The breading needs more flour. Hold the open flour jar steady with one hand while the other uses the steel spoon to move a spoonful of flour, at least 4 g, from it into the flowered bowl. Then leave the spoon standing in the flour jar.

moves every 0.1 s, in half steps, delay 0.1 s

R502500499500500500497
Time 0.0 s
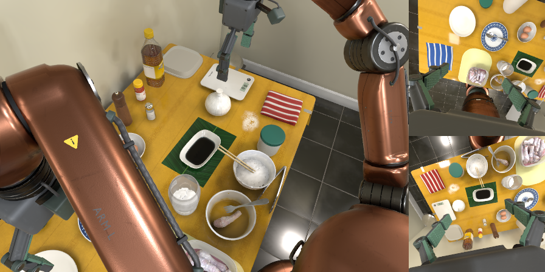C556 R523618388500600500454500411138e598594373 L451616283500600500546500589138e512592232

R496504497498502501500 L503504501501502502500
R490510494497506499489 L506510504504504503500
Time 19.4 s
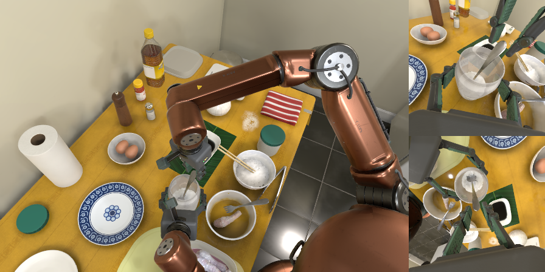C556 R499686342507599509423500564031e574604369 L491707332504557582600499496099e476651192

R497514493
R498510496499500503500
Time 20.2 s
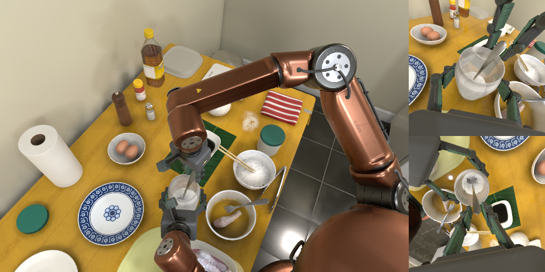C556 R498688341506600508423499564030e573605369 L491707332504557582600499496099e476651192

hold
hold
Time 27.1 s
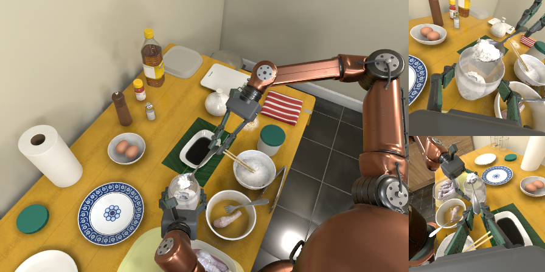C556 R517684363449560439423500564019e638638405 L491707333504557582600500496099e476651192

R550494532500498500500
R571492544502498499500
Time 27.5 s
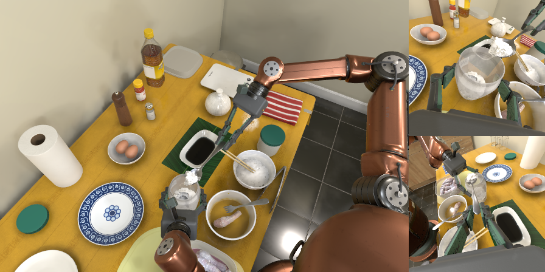C556 R524683368449560439423499564019e644639404 L491707333504557582600499496099e476650192

R608494564505496496500
R613494566504496494500
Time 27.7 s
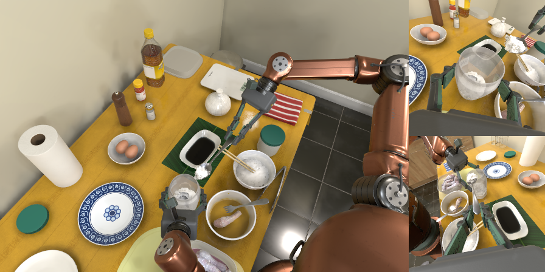C556 R532683373449561439423499564019e651640402 L491707333504557582600499496099e476650192

R617498566507496492500e579524471
R623502568509496491500
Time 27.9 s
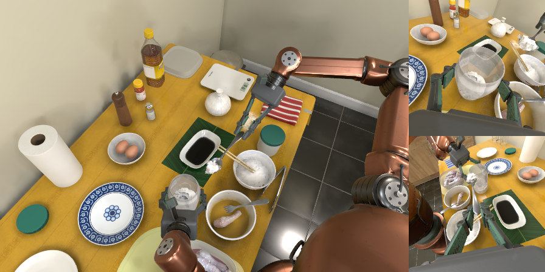C556 R540682378451562439422499563019e657641400 L491707333504557582600499496099e476651192

R626506566511498490500
R629508567513498490500
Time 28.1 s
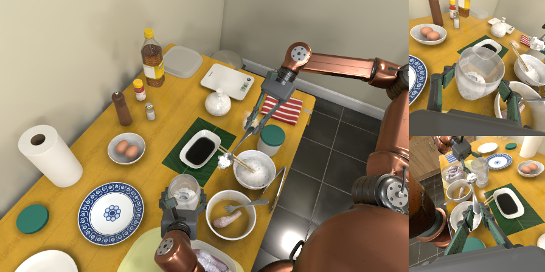C556 R549682383452565441422499562019e663643398 L491707333504557582600499496099e476651192

R627508564514498487500
R624510561516496486500
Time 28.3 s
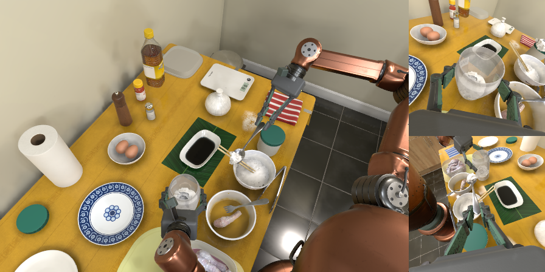C556 R559683389454568443422499562019e669645395 L491707333504557582600499496099e476651192

R610510550520496482500e541514474
R592508541526498476500e529512482
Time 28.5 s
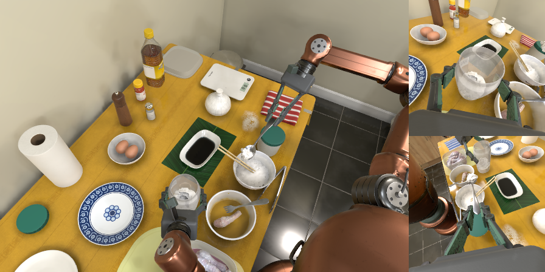C556 R568684393456572445421499562019e675647392 L491707333504557582600500496099e476651192

R569502525533498471500
R549496510538500469500
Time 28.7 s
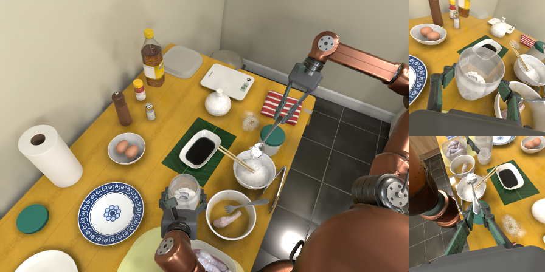C556 R576685396461577450421499561019e678648390 L491707333504557582600500496099e476651192

R523488493542498467500
R501480479544500466500
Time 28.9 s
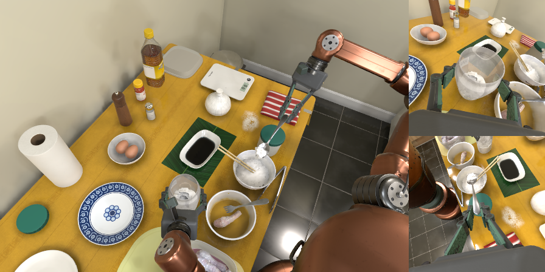C556 R579684397468585458421500561019e678648390 L491707333504557582600500496099e476650192

R483472468544500466500
R473466462544500466500
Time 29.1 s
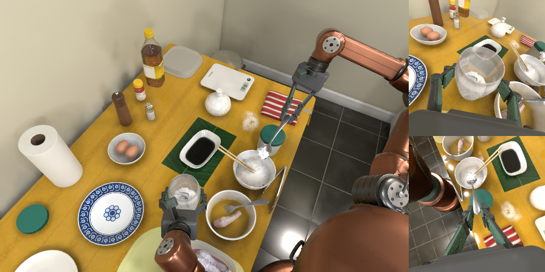C556 R580683396476592469421500561019e677646390 L491707333504557582600500496099e476651192

R467464458542500467500
R464464453542500467500
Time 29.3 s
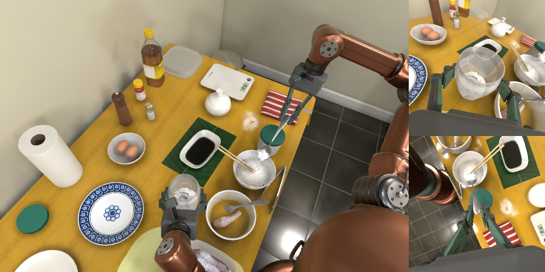C556 R577681393484597480421500561019e672644393 L491707333504557582600500496099e476651192

R460464448542500467500
R458464444543500469500
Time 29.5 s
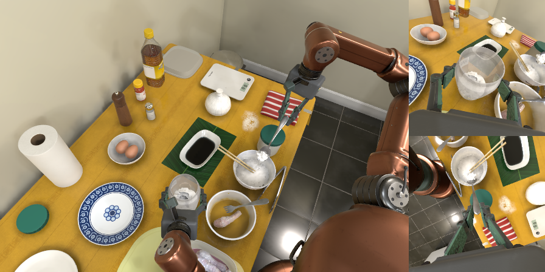C556 R575678389493599491421500561019e664641397 L491707333504557582600500496099e476651192

R458464444541500470500
R459466446537500471500
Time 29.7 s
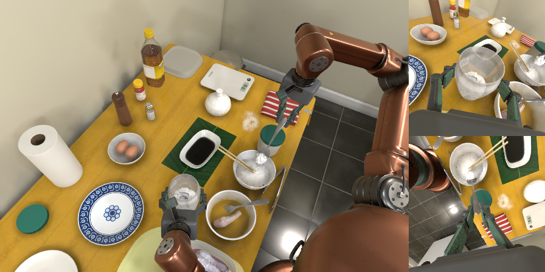C556 R571675385502600502421500561019e654637400 L491707333504557582600500496099e476651192

R468472455531500477500e379448506
R475480465523500483500
